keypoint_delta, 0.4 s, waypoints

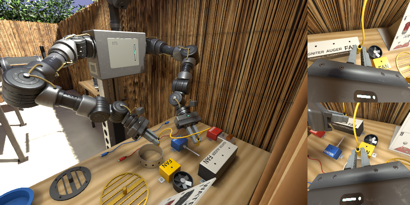R 12 385 481, 80 55 -23, -25 -6 -97, 13. L 185 379 479, 32 55 -77, -94 8 -34, 14. Base. Camera 1346, 0 39 92, 100 0 0

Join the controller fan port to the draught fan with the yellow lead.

R533544492505487490511490516 L514525466509486494483491485 B500500500
